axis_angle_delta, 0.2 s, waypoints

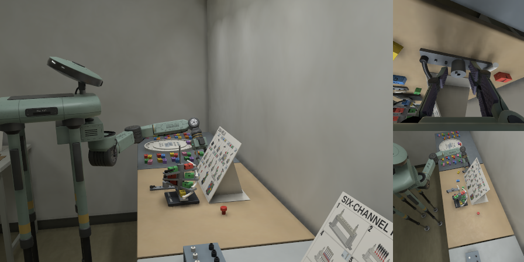R 805 102 888, 5 -53 -85, 100 8 0, 46. Base. Camera 38 -1697 1478, 36 91 -20, 93 -38 -2

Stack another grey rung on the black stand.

gripper: 0.6
base: 0.0 0.0 0.0
